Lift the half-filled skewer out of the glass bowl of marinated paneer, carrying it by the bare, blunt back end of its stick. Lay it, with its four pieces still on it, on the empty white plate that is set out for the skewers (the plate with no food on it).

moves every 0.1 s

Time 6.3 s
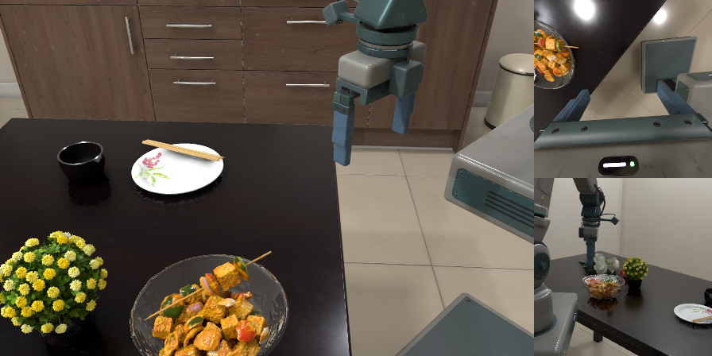C534 R536586394500600500575500566110e600472421

hold
R497502499500499500500
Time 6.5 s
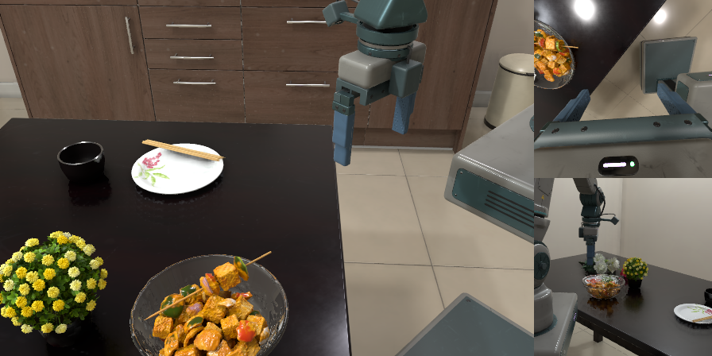C534 R536586394500600500575500566110e600472421

R493506498500498500497
R489509498500494500500
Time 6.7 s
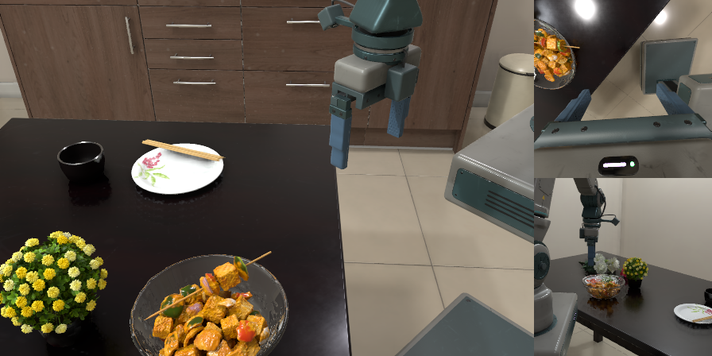C534 R534587393500600500574500568107e598473421

R487510498500489500492
R486511497500485500500
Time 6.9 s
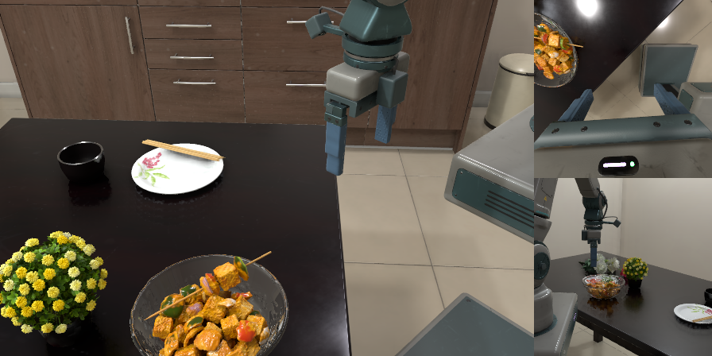C534 R531589393500600500567500574099e595474420

R485512496500482500489
R484513496500480500500
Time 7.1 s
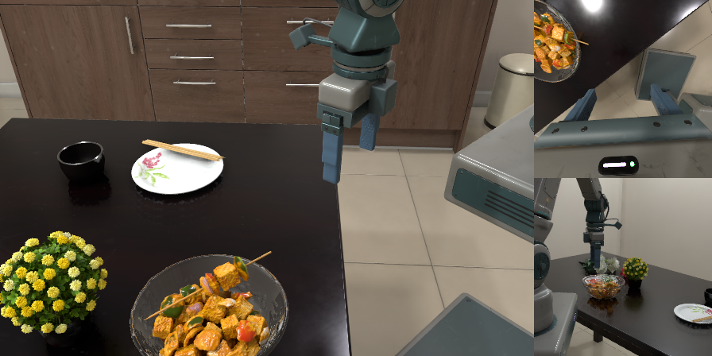C534 R528592392500600500556500583088e591476420

R484513497500480500486
R484513496500480500500
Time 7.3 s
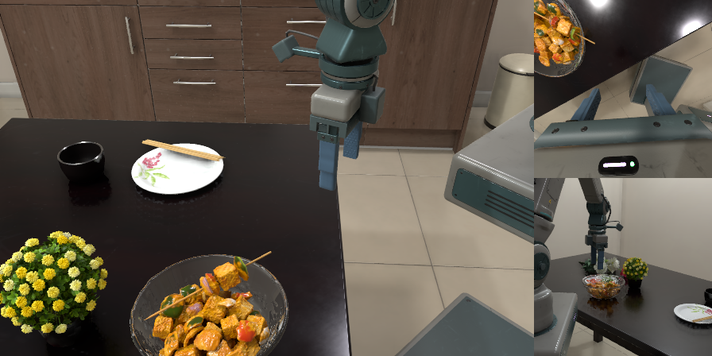C534 R525595391501600500544500590074e587478420

R484513496500480501485
R483513496500480501500
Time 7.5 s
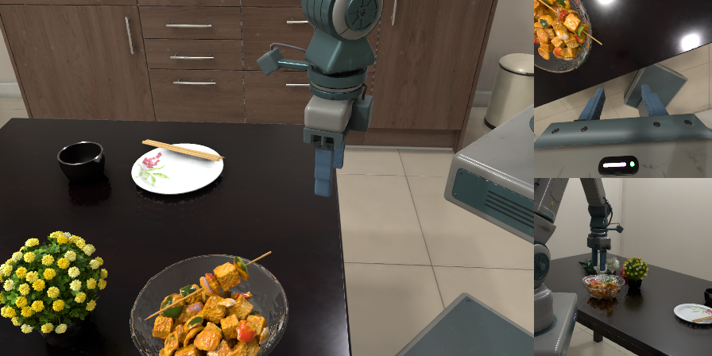C534 R521597390500600500530500595059e583481420

R484513496500480500486
R484513497500480500500
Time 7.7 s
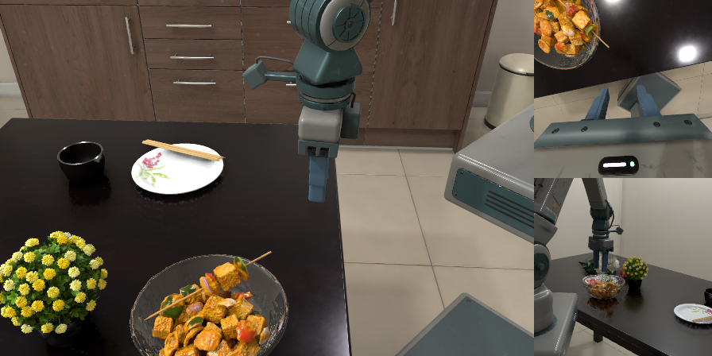C534 R518600389500600500516500599045e579483420

R484513497500480500488
R485513497500480500500
